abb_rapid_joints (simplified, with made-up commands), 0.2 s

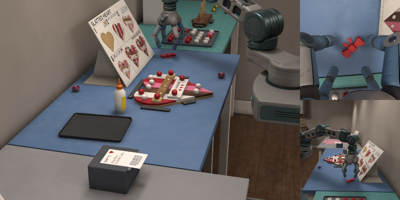R joints 50 -14 62 42 -1 76 16, 602 -439 71, 0 0 -100, 63 -78 0, 84, tips 0 -51 157, 51 0 157, 0 51 157, -52 0 157. Torso joints 580. Base. Camera 83 1707 783, 25 -88 -41, -96 -27 -1
MoveAbsJ [49.8,-13.9,61.6,41.9,-1.4,76.5,16.4], v10, fine, tool0;
g_MoveTo 83.6;
Set_thumb [0.0,-51.2,157.1];
Set_index [51.5,0.0,157.3];
Set_middle [0.0,51.4,157.2];
Set_ring [-51.5,0.0,157.1];
Set_torso [579.6];
Set_base [0.0,0.0,0.0];

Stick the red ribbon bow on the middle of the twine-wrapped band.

MoveAbsJ [49.2,-13.5,62.6,40.2,1.2,77.1,14.4], v40, fine, tool0;
Set_thumb [0.0,-51.4,157.2];
Set_index [51.8,0.0,157.3];
Set_middle [0.0,51.6,157.3];
Set_ring [-51.8,0.0,157.1];
Set_base [0.1,0.0,0.0];
